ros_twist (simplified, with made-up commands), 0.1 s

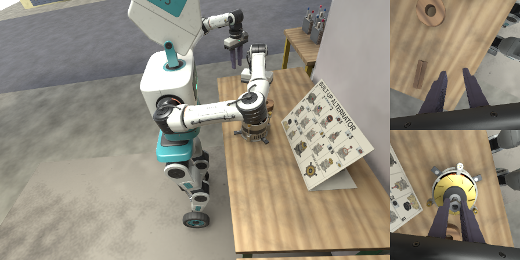R 415 -6 210, -1 0 -100, -89 46 1, 21. L 358 299 248, 0 0 -100, -82 -58 0, 33. Base. Camera 257 -817 887, -14 69 -71, 99 3 -16

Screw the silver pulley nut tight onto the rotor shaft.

right_twist: {linear: {x: 0.002, y: 0.000, z: -0.033}, angular: {x: -0.05, y: -0.08, z: 0.02}}
right_gripper: {position: 0.000}
left_twist: {linear: {x: 0.000, y: 0.000, z: 0.000}, angular: {x: 0.00, y: 0.00, z: 0.00}}
left_gripper: {position: 0.033}
cmd_vel: {linear: {x: 0.000, y: 0.000}, angular: {z: 0.00}}
